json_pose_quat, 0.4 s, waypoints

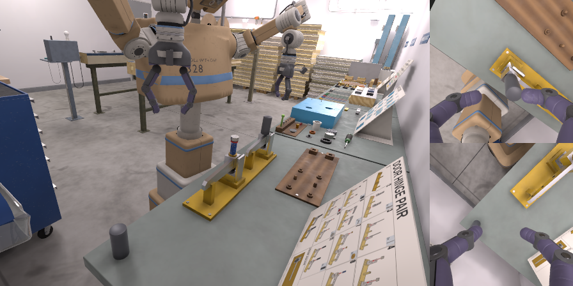R 376 -366 1147, 0 0 -100, 58 81 0, 50, tips 0 -33 146, 0 33 147. L 340 218 1091, 0 -1 -100, 79 -61 0, 46, tips 0 32 130, 0 -31 131. Base. Camera 829 -672 1311, -63 65 -42, 69 72 8
{"right": {"position": [0.376, -0.366, 1.147], "rotation": [0.000, -0.306, -0.952, 0.000], "gripper": 0.050, "thumb": [0.000, -0.033, 0.146], "index": [0.000, 0.033, 0.147]}, "left": {"position": [0.340, 0.218, 1.091], "rotation": [0.003, 0.896, 0.443, -0.001], "gripper": 0.046, "thumb": [0.000, 0.032, 0.130], "index": [0.000, -0.031, 0.131]}, "base": [0.000, 0.000, 0.000]}

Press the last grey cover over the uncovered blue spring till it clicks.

{"right": {"thumb": [0.000, -0.034, 0.146]}, "left": {"position": [0.353, 0.280, 1.133], "rotation": [-0.002, 0.826, 0.563, -0.003], "gripper": 0.047, "index": [0.000, -0.032, 0.131]}}
